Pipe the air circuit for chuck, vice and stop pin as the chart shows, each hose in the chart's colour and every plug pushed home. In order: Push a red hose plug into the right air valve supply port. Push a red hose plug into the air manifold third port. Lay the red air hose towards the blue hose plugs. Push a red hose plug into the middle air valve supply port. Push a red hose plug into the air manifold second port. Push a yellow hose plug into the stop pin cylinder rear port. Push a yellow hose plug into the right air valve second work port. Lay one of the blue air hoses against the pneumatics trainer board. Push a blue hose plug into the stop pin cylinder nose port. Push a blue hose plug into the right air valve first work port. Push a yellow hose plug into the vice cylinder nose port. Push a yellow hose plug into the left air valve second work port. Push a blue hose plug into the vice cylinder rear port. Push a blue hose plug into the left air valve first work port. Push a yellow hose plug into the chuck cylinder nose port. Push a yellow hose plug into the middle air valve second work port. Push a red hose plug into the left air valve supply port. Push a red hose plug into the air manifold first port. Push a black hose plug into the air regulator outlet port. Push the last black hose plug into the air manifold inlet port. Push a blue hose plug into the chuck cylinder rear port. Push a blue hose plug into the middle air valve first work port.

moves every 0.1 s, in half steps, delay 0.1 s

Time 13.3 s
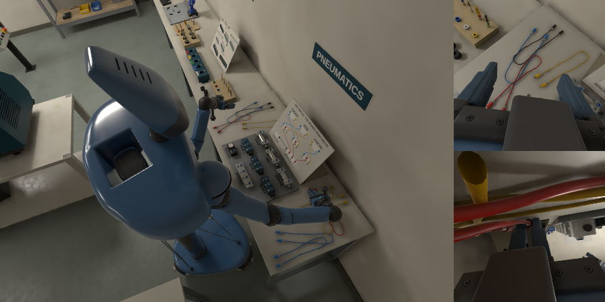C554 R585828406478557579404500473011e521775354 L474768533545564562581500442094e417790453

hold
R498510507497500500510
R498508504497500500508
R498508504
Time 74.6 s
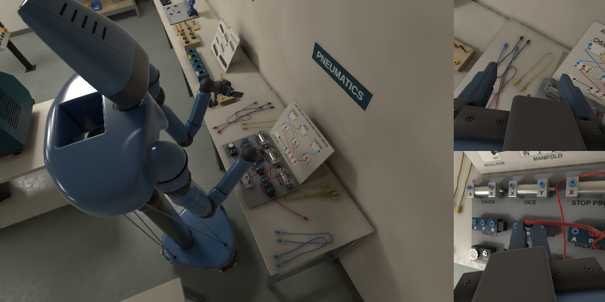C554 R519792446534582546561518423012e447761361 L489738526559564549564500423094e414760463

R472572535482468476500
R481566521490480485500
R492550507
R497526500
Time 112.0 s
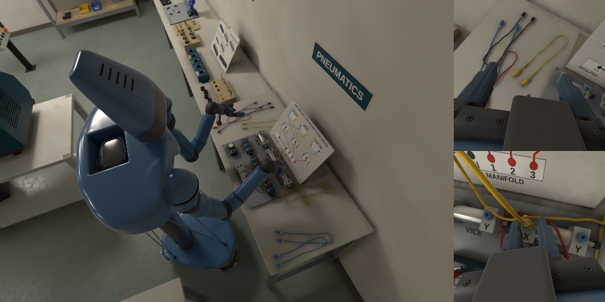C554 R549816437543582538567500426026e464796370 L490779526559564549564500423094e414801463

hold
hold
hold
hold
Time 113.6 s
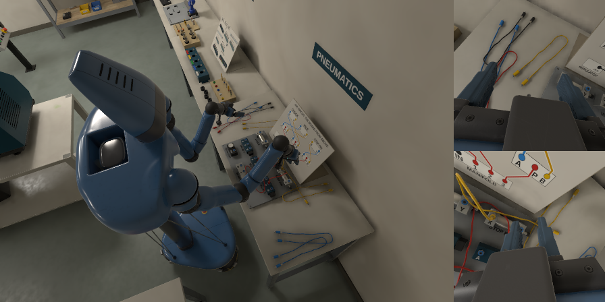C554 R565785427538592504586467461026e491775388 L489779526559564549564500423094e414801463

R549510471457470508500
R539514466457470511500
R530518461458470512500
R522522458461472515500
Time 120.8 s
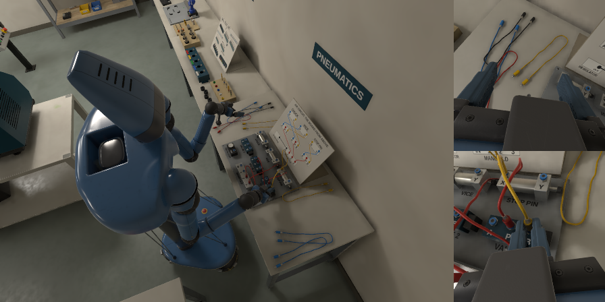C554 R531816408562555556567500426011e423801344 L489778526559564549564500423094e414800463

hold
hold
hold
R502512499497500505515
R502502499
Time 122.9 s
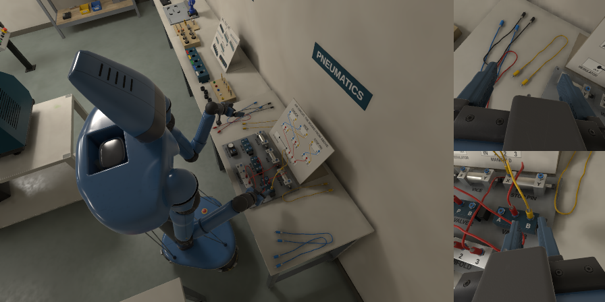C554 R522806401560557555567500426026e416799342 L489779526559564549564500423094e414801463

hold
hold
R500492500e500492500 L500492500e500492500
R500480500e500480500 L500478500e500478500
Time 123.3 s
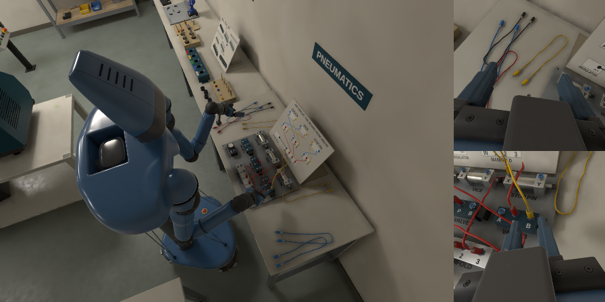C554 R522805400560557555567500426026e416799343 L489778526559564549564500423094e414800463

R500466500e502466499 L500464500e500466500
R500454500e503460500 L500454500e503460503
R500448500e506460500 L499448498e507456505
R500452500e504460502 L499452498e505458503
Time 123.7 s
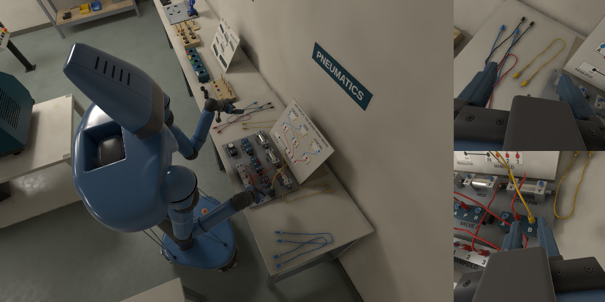C554 R523796401561557555567500426026e417790343 L489769526559564549564500423094e415791464

R500460500e500460500 L500458500e501460502
R500462500e499460498 L500462500e499460498
R499460498e500460500 L500460500e500460500
R499462498e500460500 L500462500e499462498
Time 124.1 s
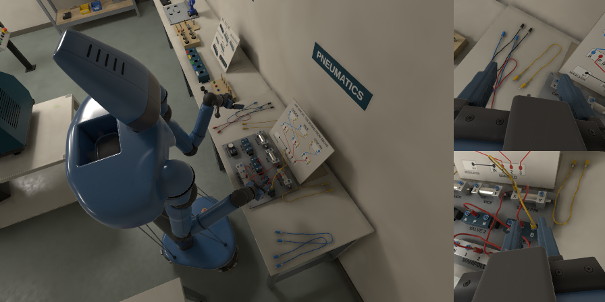C554 R523787401561557555567500426026e417781343 L489760526559564549564500423094e415782464

R500462500e499460498 L500462500e499462498
R500462500e500460500 L500462500e499460498
R500464500e499460498 L500464500e497460497
R500472500e496458498 L500472500e491462492
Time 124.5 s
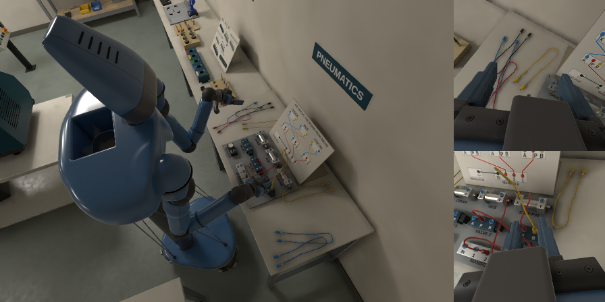C554 R523778400561557555567500426026e417772343 L489751526559564549564500423094e415773463

R498486501e496474498 L500486500e492478494
hold
hold
hold
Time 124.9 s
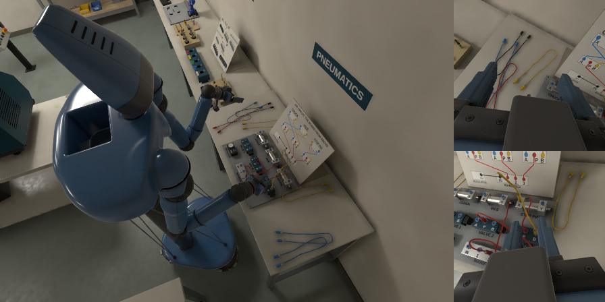C554 R522776401560557555567500426026e416769342 L489749526559564549564500423094e414771462

L500498500
hold
B503500500
B509500500
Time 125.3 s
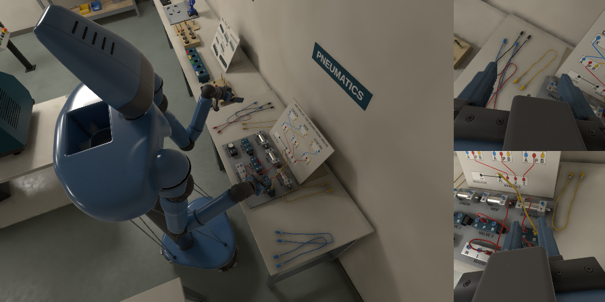C554 R523776401561557555567500426026e417769343 L489749526559564549564500423094e414771463

B518500499
R506502500 B525500499
R510504502498500501500 B531500499
B534500499
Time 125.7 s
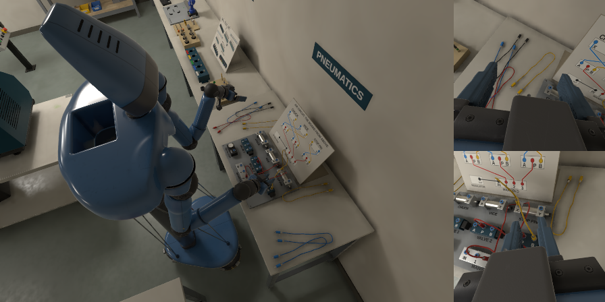C554 R530775403561557555567500426026e426769346 L497748528559564549564500423094e424771466

R501500502 B535500499
B533500499
B530500499
B524500499
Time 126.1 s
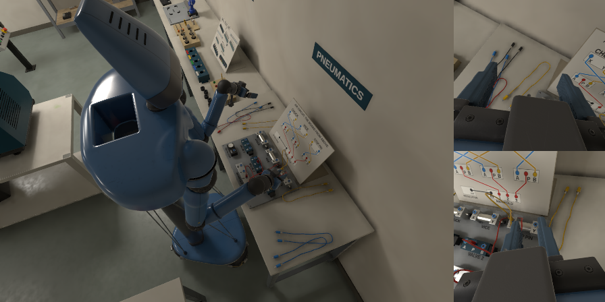C554 R546776408561558555567500426026e440769351 L513749534559564549564500423094e439771471

B517500499
B509500500
hold
hold
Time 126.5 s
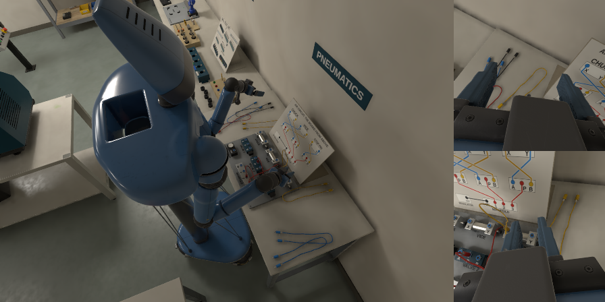C554 R552776410561558555567500426026e445769353 L520749536559564549564500423094e443771473

hold
hold
hold
hold
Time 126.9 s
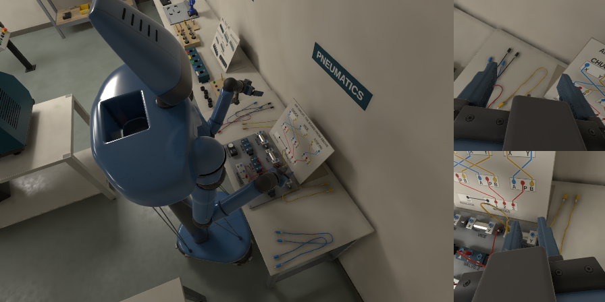C554 R551775410561557555567500426026e445769353 L518748535559564549564500423094e443771473

hold
hold
hold
R514502480501504504500
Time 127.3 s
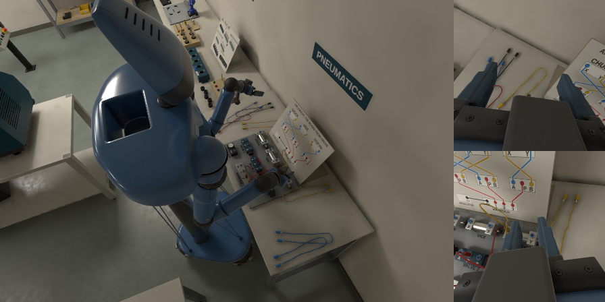C554 R551776410561557555567500426026e445769353 L519749535559564549564500423094e443771473

R533506459503512513500
R544514444507524523500
R549520434509534532500
R546524437510538536500
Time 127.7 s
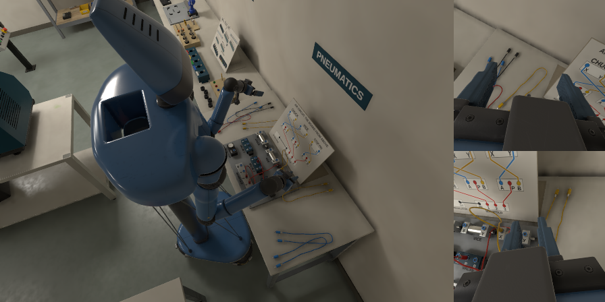C554 R559778400560563549556511418026e453771358 L519749535559564549564500423094e443771473

R538524443510540536500
R534524447509542535500
R534526450507542533500
R534526450509544532500
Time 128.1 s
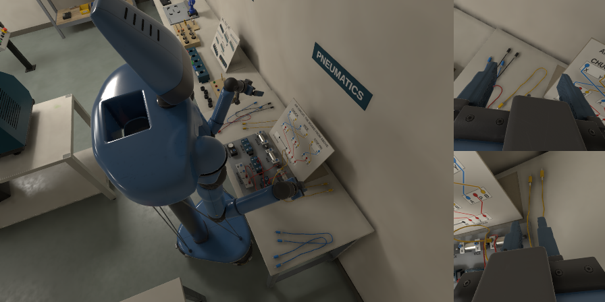C554 R567783388554576537522529407026e465772360 L519749535559564549564500423094e443771473

R534526450508544530500
R532528449508544530500
R532528449506544529500
R535528449506546529500
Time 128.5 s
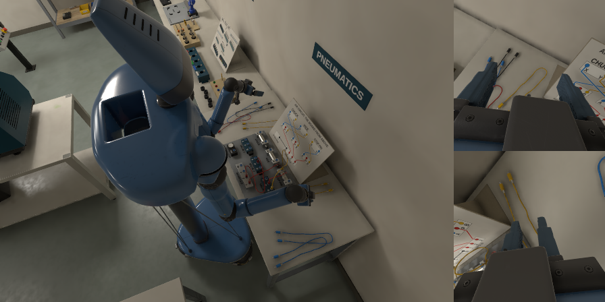C554 R575790377545586525482536408026e477772361 L519749535559564549564500423094e443771473

R535528449505548527500
R534526447504548526500
R534526447504546526500
R535526449502546524500
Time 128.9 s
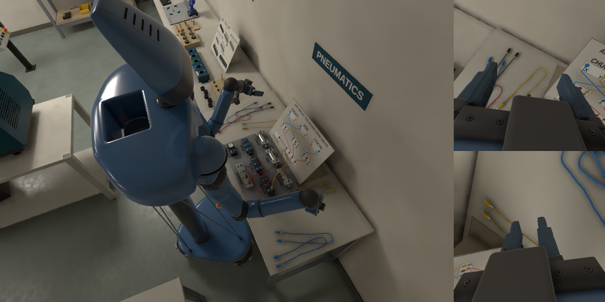C554 R583796365533593514444531423026e491769359 L519749535559564549564500423094e443771473

R534526450502548524500
R532526449501550523500
R531528450500550521500
R532528451500550521500
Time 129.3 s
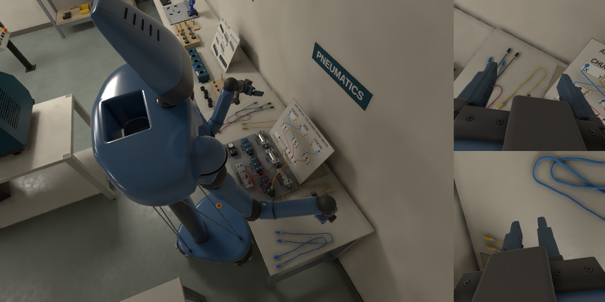C554 R591803354518598506415519451026e505764357 L519749535559564549564500423094e443771473

R532530451498548520500
R530536456497544518500
R527540461497540515500
R518536474498528510500
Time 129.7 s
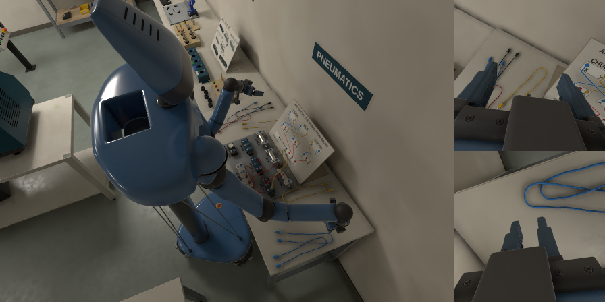C554 R598810344504600501401504485026e518756353 L519749535559564549564500423094e443771473

R508530488500514506500
R502516496
hold
R500498500499500498500
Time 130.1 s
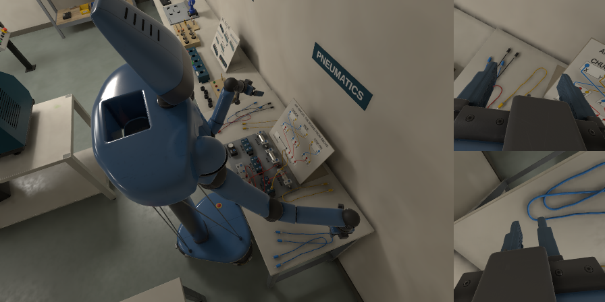C554 R600816341500600500400500495026e521753352 L519749535559564549564500423094e443771473

hold
R500502500
R498518501500502500500
R498534501500506500500
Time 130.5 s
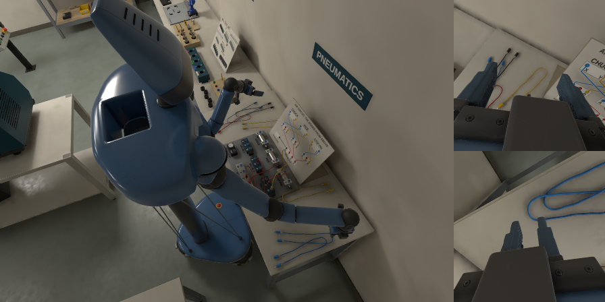C554 R600816341500600500400500495026e521754352 L519749535559564549564500423094e443771473

R500540500500508500500
R500540500500506500500
R497538500
R497534500
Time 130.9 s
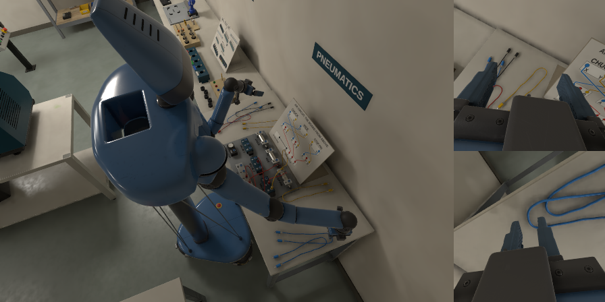C554 R600826341500600500400500500026e522753352 L519749535559564549564500423094e443771473

R500524500
R500516500
hold
hold
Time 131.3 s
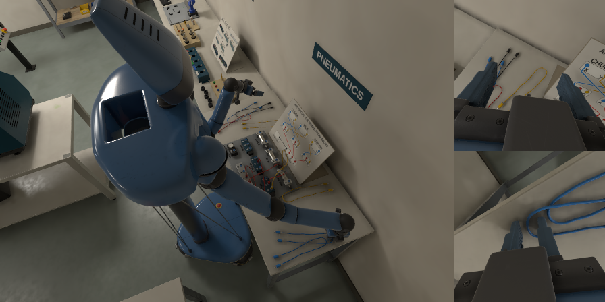C554 R600831341500600500400500500026e523752352 L519749535559564549564500423094e443771473

hold
R500500500
hold
R500498500500502500474
hold
R500500500500500500500
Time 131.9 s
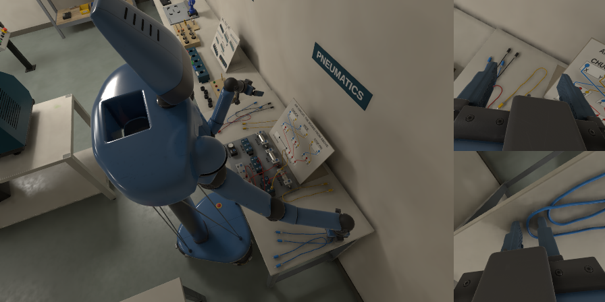C554 R600831341500600500400500500026e523752352 L519749535559564549564500423094e443771473

hold
hold
hold
hold
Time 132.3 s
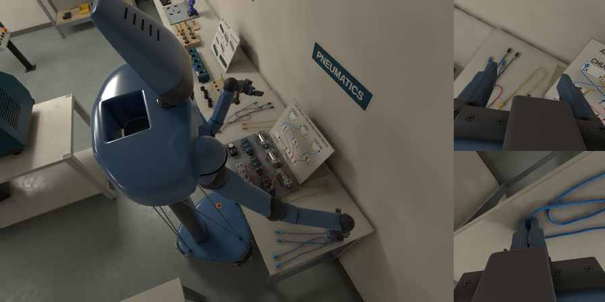C554 R600831341500600500400500500003e523752352 L519749535559564549564500423094e443771473

hold
hold
hold
R504482507
R507466515
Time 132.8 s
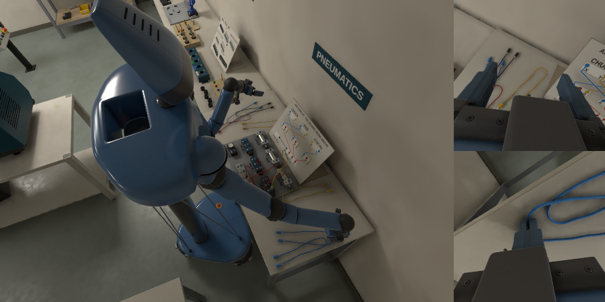C554 R600829342500600500400500500003e523752352 L519749535559564549564500423094e443771473

R507456518501502492500
R504450520503502485500
R500444521503502482500
R497440521503504479500
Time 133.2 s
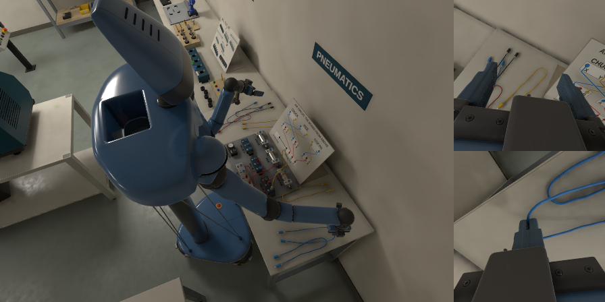C554 R601818346510599501401510502003e516757355 L519749536559564549564500423094e443771473

R493440522502504477500
R490438525503504476500
R484436527503504476500
R478436527502504475500
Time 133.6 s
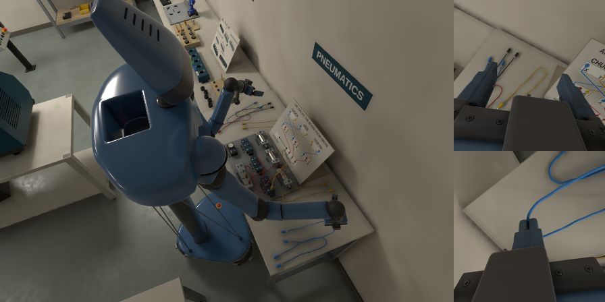C554 R599804351528596503404528505003e504764357 L519749535559564549564500423094e443771473

R471436525503504473500
R467438526503504473500
R464438526505504475500
R464438526505504475500
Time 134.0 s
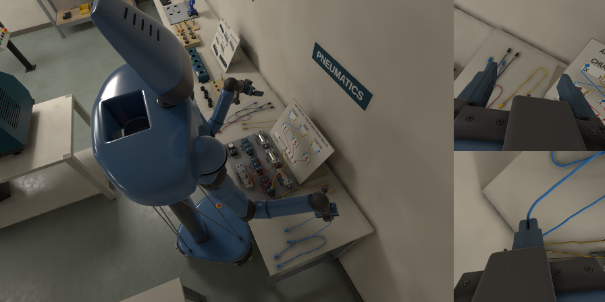C554 R592790357547588504412546509003e491769359 L519749535559564549564500423094e443771473

R464438523503504473500
R466436521502506475500
R469434519503506473500
R472432516503504473500
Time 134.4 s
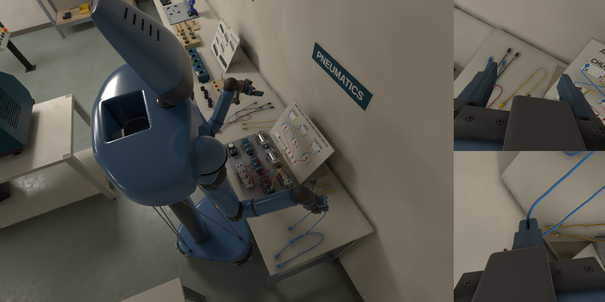C554 R584775362564577504423563514003e478771360 L519749535559564549564500423094e443771473

R475428514502504472500
R479424513503504473500
R485422507503504476500
R491426505502504477500
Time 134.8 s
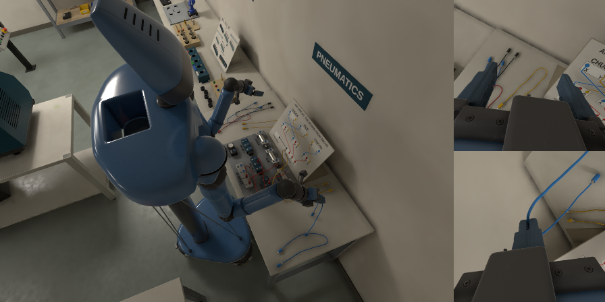C554 R579758364578563503438576518003e471772361 L519749535559564549564500423094e443771473

R495442504501502486500
R498464501
R500482500
hold
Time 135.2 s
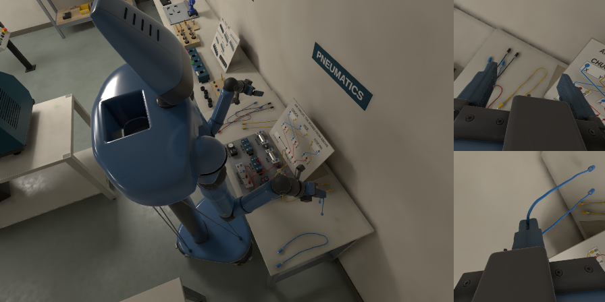C554 R578750365582558503443580519003e473772361 L519749535559564549564500423094e443771473

hold
hold
hold
hold
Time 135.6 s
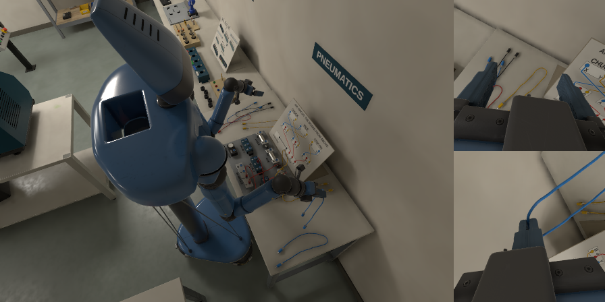C554 R578749365582558503443580519003e474772361 L519749535559564549564500423094e443771473

hold
hold
hold
hold
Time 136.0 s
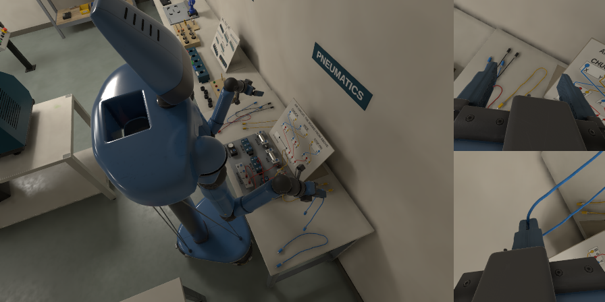C554 R578750365582558503443580519003e474772361 L519749535559564549564500423094e443771473

hold
hold
hold
hold
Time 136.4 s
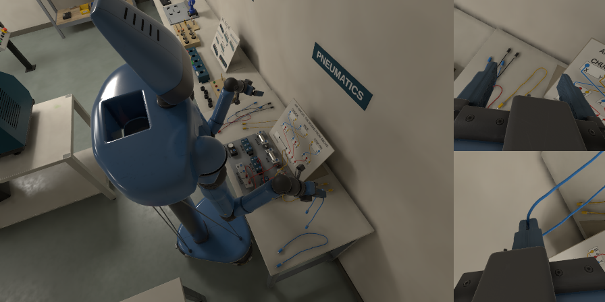C554 R578750365582558503443580519003e474772361 L519749535559564549564500423094e443771473

hold
hold
hold
hold
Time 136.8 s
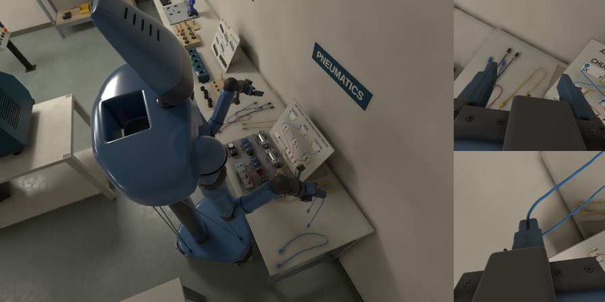C554 R578749365582558503443580519003e474772361 L519749535559564549564500423094e443771473

hold
hold
hold
hold
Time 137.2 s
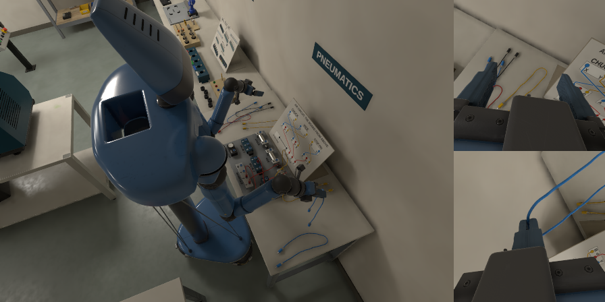C554 R578750365582558503443580519003e474772361 L519749535559564549564500423094e443771473

hold
hold
hold
hold
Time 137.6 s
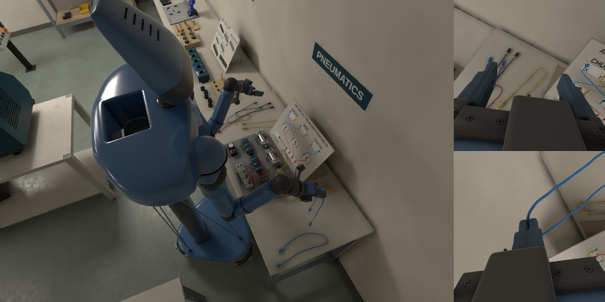C554 R578750365582558503443580519003e474772361 L519749535559564549564500423094e443771473

hold
hold
hold
hold
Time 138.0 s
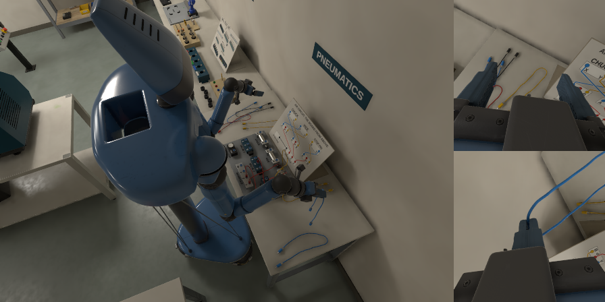C554 R578750365582558503443580519003e474772361 L519749535559564549564500423094e443771473

hold
hold
R495518510
R489540518500500503500
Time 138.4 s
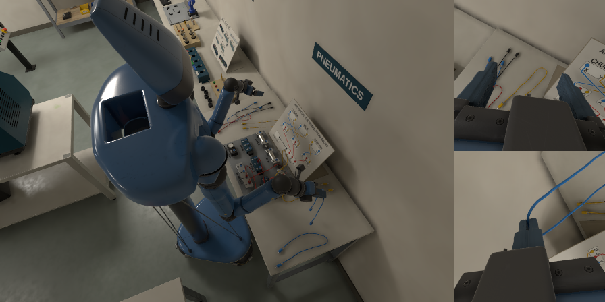C554 R578751366582558503443580519003e472772361 L519749535559564549564500423094e443771473

R482564518499500508500
R473580518500500516500
R453576516501500520500
R432564513501498520500
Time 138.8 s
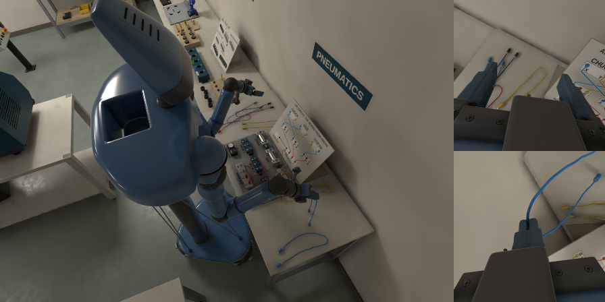C554 R571767369575566503435573519003e461772360 L519749535559564549564500423094e443771473

R424558515501498520500
R424560515501500520500
R427562513501500520500
R430564513500500521500
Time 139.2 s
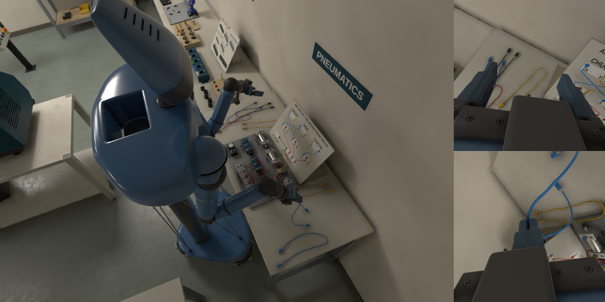C554 R554780372565576504425563519003e446770356 L519749535559564549564500423094e443771473

R431566515500500524500
R430568513501498528500
R430568513499498533500
R428568514499500535500
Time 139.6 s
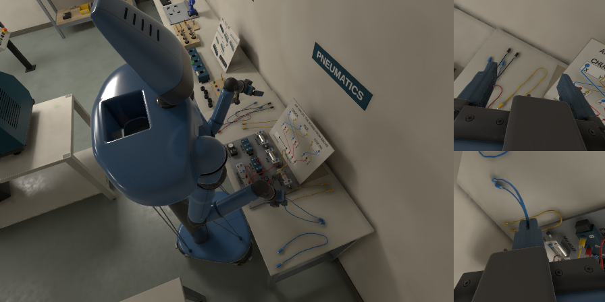C554 R539796375547588503413546518003e437767352 L519749535559564549564500423094e443771473

R428570514499500535500
R430570513497500537500
R432570513497500537500
R432568513499500535500
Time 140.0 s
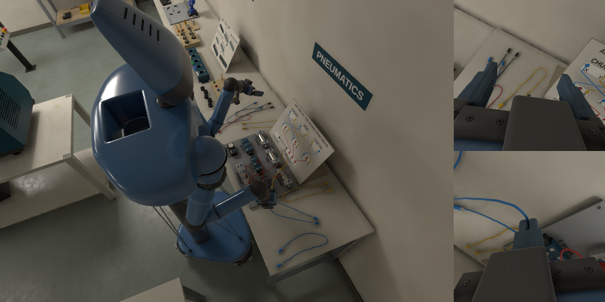C554 R523811378521598501404521518003e437767349 L519749535559564549564500423094e443771473

R430566513499500535500
R431560512499500530500
R444540511500500518500
R461520507
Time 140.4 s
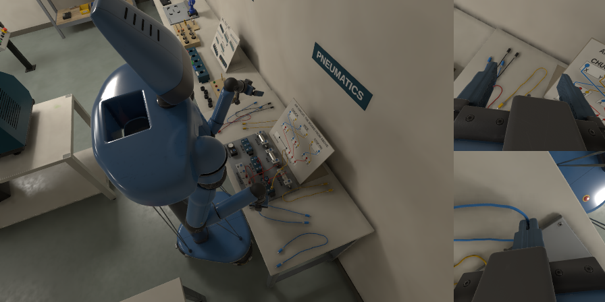C554 R508824381500600500402501518003e436766346 L519749535559564549564500423094e443771473

R480508504
hold
hold
hold
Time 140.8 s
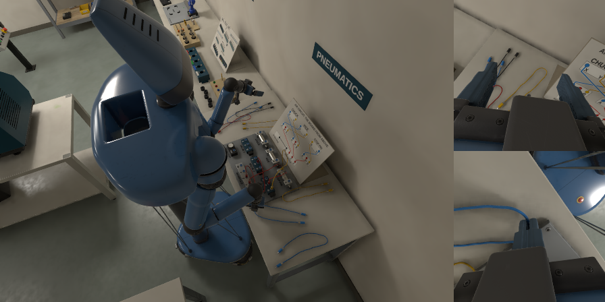C554 R506825381500600500402500518003e435765344 L519749535559564549564500423094e443771473

hold
hold
R503500500
hold
hold
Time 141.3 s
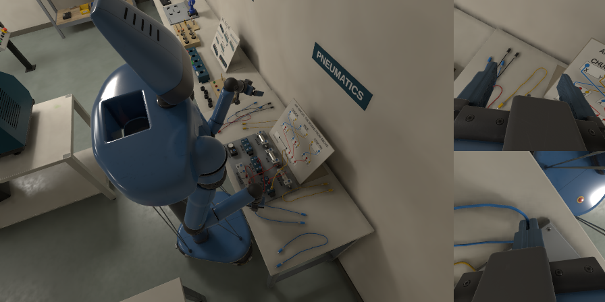C554 R506825381500600500402500518003e435765344 L519749535559564549564500423094e443771473

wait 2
R500498500500500500523
hold
R500500500
hold
